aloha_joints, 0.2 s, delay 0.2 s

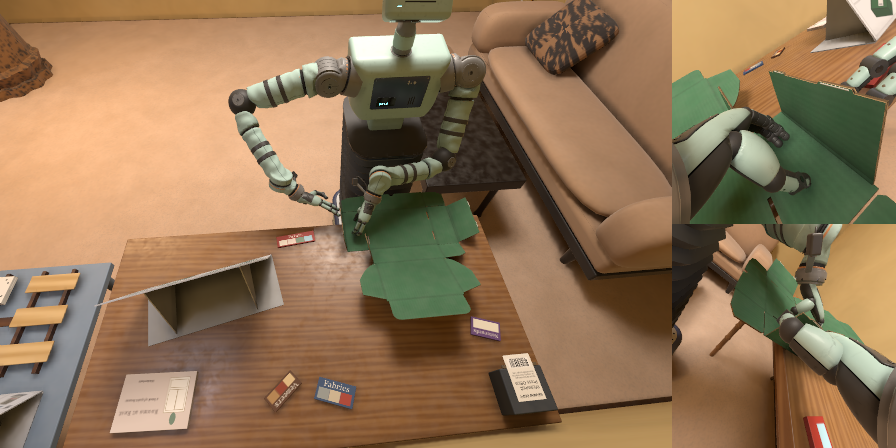R joints 6 82 -37 111 134 -32 -72, 340 -304 792, 9 19 -98, 41 89 21, 44, tips 51 68 52, 27 120 82, 4 129 85. L joints 39 0 -59 87 20 -78 93, 407 -170 783, -1 -34 -94, -98 19 -6, 48, tips 13 -9 104, 17 -70 106, 3 -69 105. Torso joints 244. Base. Camera 1025 -322 1769, -54 7 -84, 10 99 2
[0.681, -0.008, -1.029, 1.515, 0.354, -1.357, 1.628, 0.59, 0.013, -0.009, 0.104, 0.017, -0.070, 0.106, 0.003, -0.069, 0.105, 0.109, 1.430, -0.647, 1.944, 2.341, -0.563, -1.253, 0.55, 0.051, 0.068, 0.052, 0.027, 0.120, 0.082, 0.004, 0.129, 0.085, 0.244, 0.000, 0.000, 0.000]

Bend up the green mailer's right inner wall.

[0.680, -0.003, -1.041, 1.498, 0.336, -1.329, 1.627, 0.59, 0.006, -0.009, 0.104, 0.017, -0.070, 0.106, 0.003, -0.069, 0.106, -0.338, 1.447, -0.361, 1.990, 2.502, -0.479, -1.530, 0.54, 0.051, 0.068, 0.052, 0.021, 0.120, 0.082, 0.004, 0.129, 0.085, 0.243, 0.000, 0.000, 0.000]
